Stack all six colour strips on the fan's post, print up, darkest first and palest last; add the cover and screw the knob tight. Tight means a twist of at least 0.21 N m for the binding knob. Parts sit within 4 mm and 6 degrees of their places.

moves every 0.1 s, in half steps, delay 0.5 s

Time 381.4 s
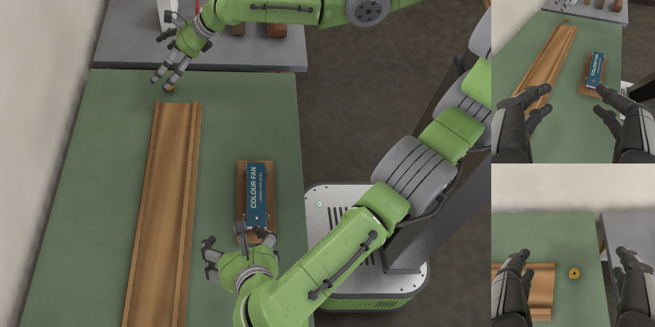C557 R452705462430572499499500600126t518426647i518574647m482574647r482426647e573654463 L501687328482570569597500525067t518542647i518459647m482458647r482542646e569641337

R497534504t500505500i500489500m500489500r500511500
R500518502t500505500i500489500m500489500r500511500
R502506500t500506500i500489500m500489500r500511500
Rt500507500i500489500m500489500r500511500
Rt500508500i500489500m500489500r500511500
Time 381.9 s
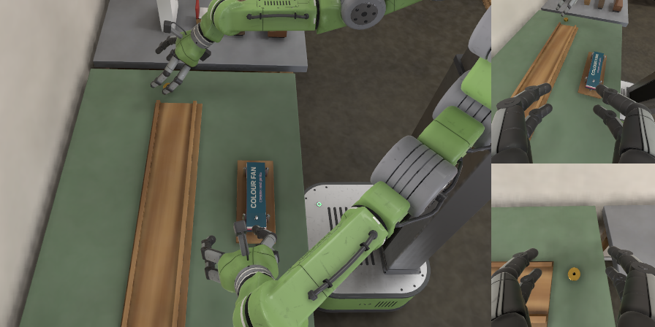C557 R451714463431572499499500600104t518440647i518560647m482560647r482440647e571656464 L501687328482570569597500525067t518542647i518459647m482458647r482542646e569641337

Rt500509500i500496500m500496500r500504500
Rt500509500i500495500m500495500r500505500
Rt500509500
Rt500500499i500495499m500495499r500505499
Rt500512498i500478495m500478495r500521495
